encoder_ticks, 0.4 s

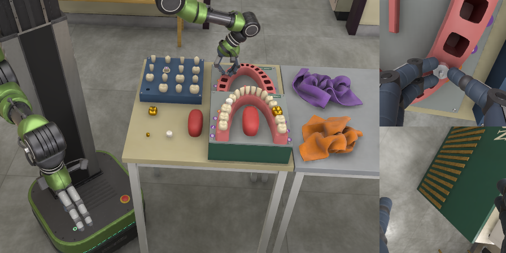R joints 0 16 88 0 -112 0, 618 -220 212, 53 0 -85, 85 0 53, 126, tips 0 -75 146, 12 74 147, -12 74 147. L joints 64 28 42 -6 -110 -9, 269 632 58, 1 0 -100, -57 -82 0, 10, tips 0 14 144, 12 -14 146, -12 -12 146. Torso joints 817. Base. Camera 1276 -369 1153, -55 44 -71, 62 79 1
2049,2225,3051,2049,775,2046,126,0,-75,146,12,74,147,-12,74,147,2780,2367,2528,1984,802,1946,10,0,14,144,12,-14,146,-12,-12,146,817,0,0,2048

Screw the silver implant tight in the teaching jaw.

2050,2225,3051,2049,776,2045,126,0,-75,146,12,74,147,-12,74,147,2706,2271,2682,1669,942,1406,0,0,-3,136,12,1,140,-12,0,141,817,0,0,2048
